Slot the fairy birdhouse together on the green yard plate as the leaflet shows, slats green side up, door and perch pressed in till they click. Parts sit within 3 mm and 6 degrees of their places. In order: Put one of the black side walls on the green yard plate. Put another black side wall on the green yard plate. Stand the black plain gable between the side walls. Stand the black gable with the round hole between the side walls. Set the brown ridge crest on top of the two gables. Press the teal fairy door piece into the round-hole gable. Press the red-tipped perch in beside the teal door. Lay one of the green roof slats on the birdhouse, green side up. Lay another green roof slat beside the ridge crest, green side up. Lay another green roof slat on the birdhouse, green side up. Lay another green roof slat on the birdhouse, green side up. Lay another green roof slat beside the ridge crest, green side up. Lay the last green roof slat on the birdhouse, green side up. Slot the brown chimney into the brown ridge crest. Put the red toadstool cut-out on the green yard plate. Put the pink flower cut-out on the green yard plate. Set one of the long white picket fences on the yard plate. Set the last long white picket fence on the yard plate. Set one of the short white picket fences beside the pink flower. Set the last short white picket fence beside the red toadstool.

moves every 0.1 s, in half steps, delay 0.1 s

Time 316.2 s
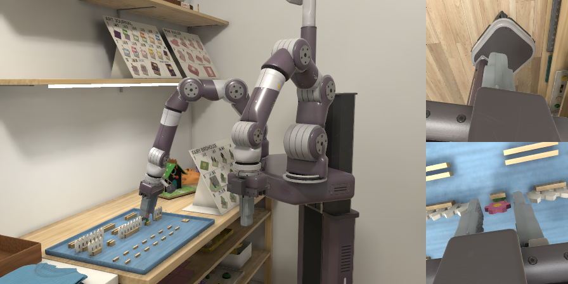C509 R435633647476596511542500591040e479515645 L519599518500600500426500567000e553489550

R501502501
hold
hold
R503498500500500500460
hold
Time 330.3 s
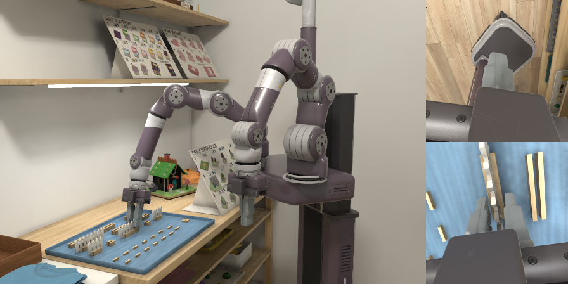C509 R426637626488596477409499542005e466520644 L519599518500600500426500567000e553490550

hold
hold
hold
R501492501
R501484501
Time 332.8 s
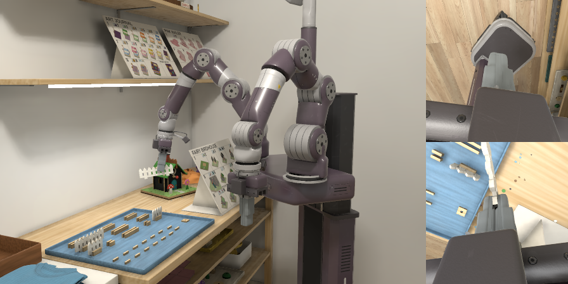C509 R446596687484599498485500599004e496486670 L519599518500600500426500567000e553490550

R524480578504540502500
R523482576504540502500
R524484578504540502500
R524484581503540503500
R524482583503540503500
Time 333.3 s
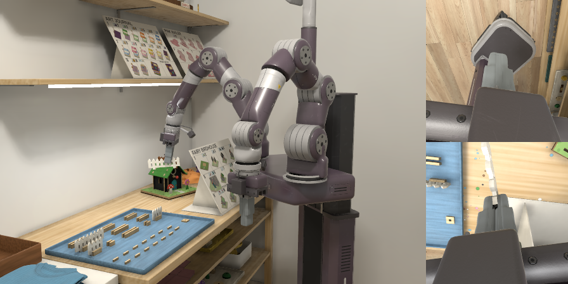C509 R451592705483598505517498598004e501485675 L519599518500600500426500567000e553490550

R524482586504540504500
R525484591504540504500
R526484595504540504500
R527484599503538506500
R529486601503536506500
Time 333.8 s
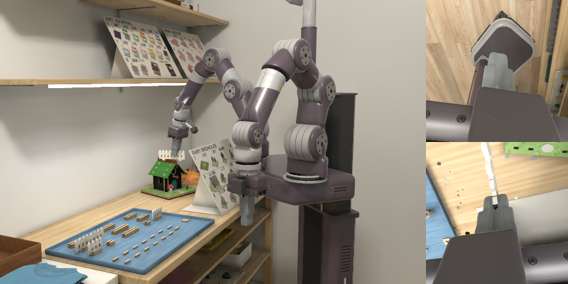C509 R457588728482598513550498586004e505486683 L519599518500600500426500567000e553490550

R526490595503532506500
R521494578504524504500
R513496545503512503500
R505496517
hold
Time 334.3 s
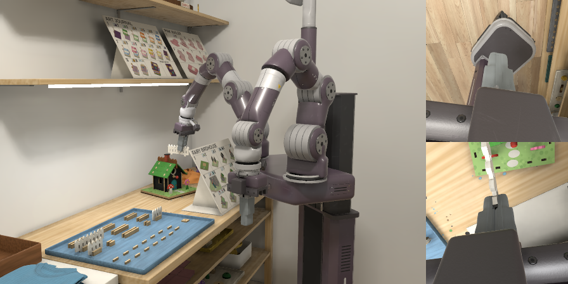C509 R462586747481597518567500575004e507489692 L519599518500600500426500567000e553490550

hold
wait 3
R502498496
hold
hold
hold
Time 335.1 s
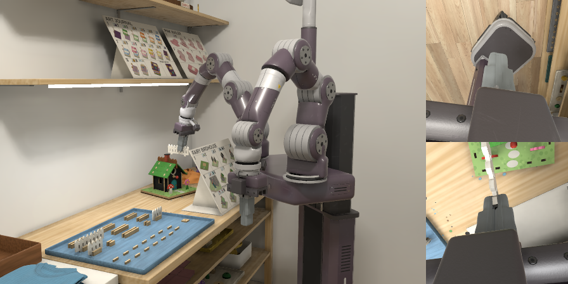C509 R462586746481597518567500575004e507489692 L519599518500600500426500567000e553490550

R507496523500504500500
R514496549
R520500573
R524506589501502501500
R524514599
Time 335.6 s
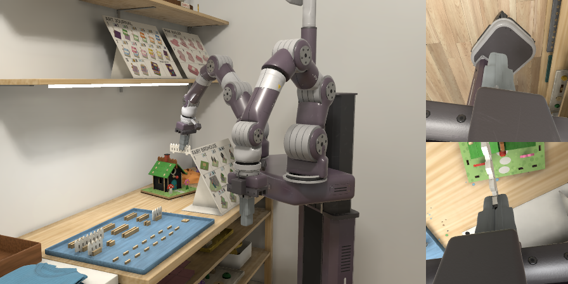C509 R464586755481597517568500573004e507492697 L519599518500600500426500567000e553490550

R524522602
R520540595
R515558586
R509578567
R503590551
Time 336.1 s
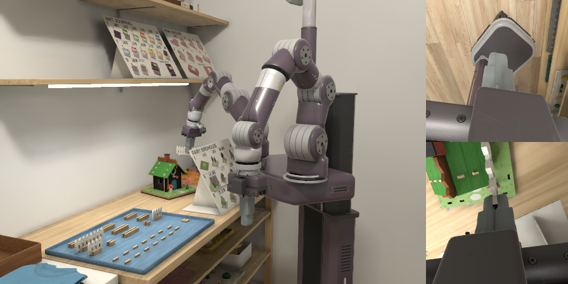C509 R470595780481597517568500573004e508509714 L519599518500600500426500567000e553490550

R498596540
R496598531
R492594515
R490586498
R488568487
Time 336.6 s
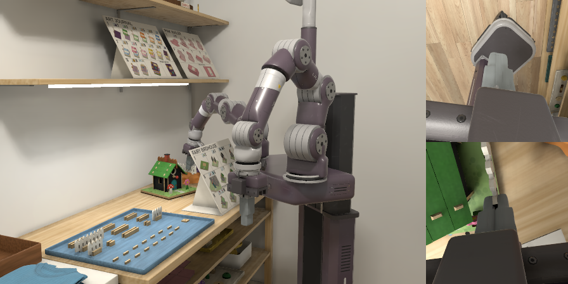C509 R469622790481597518569500573004e505535724 L519599518500600500426500567000e553490550

R490550482
R494526487
hold
hold
hold
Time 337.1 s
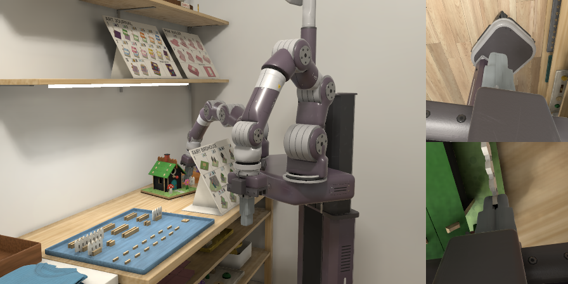C509 R467631788481596518569500573004e503538724 L519599518500600500426500567000e553490550

R501504499
R503510497
R503512497
R500508497
R500504497
R501504499
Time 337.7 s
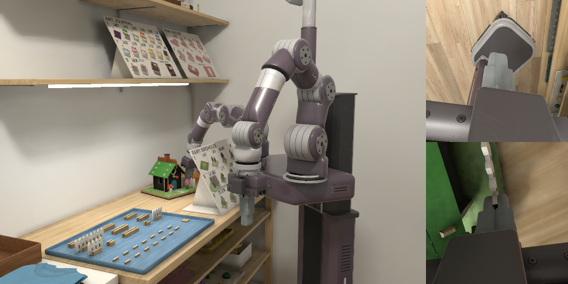C509 R467634788481596518569500573004e503540724 L519599518500600500426500567000e553490550

R501504499
R501504499
R501502499
hold
hold
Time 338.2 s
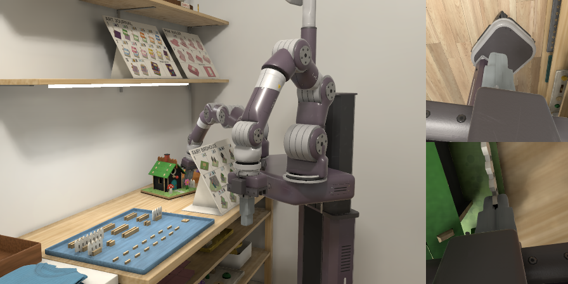C509 R467635788481596518568500573004e503541725 L519599518500600500426500567000e553490550

R501500499
R501504499
R501504499
R501502499500500500510
R501502499499500499509
hold
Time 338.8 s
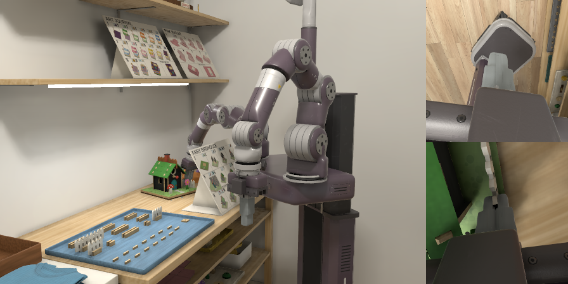C509 R467636788481596518568500573006e503542725 L519599518500600500426500567000e553490550

hold
R500490497
R505468493
R509444492
R517436501
